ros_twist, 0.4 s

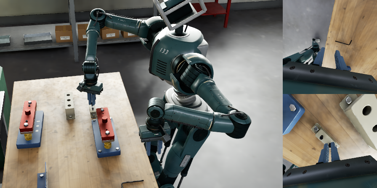R 424 -133 45, 0 -1 -100, 81 -59 0, 8. L 297 429 168, 0 -1 -100, 99 -11 0, 32. Base. Camera 703 1416 1154, -28 -78 -56, -95 32 2

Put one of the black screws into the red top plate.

right_twist: {linear: {x: 0.000, y: 0.000, z: 0.056}, angular: {x: 0.00, y: 0.00, z: 0.00}}
right_gripper: {position: 0.000}
left_twist: {linear: {x: 0.000, y: 0.000, z: 0.000}, angular: {x: 0.00, y: 0.00, z: 0.00}}
left_gripper: {position: 0.032}
cmd_vel: {linear: {x: 0.000, y: 0.000}, angular: {z: 0.000}}
